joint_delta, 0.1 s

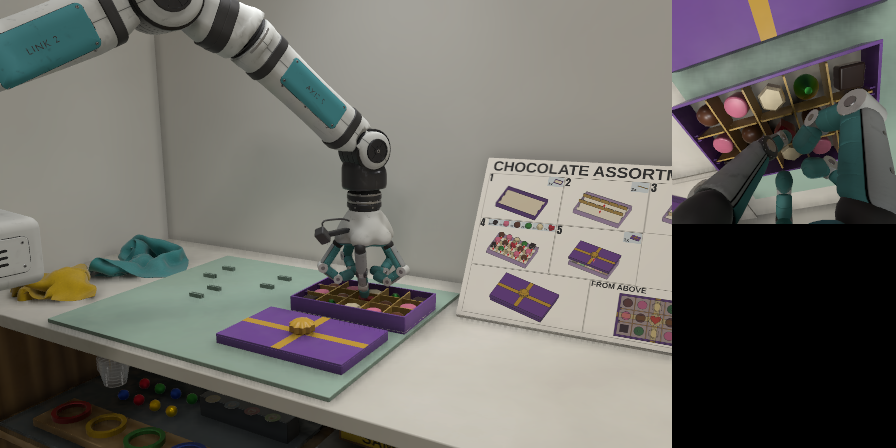R joints 16 56 74 0 50 -46, 687 -180 44, 0 0 -100, 87 49 0, 21, tips 0 2 145, 26 -8 108, 16 22 108, -16 22 108, -26 -8 109. Torso joints 734. Base. Camera -159 -847 401, 74 64 -21, 65 -76 -1

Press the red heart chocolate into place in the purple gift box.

R502497508500497499499t500496502i500500500m500499500r500500501l500500501 B500500500
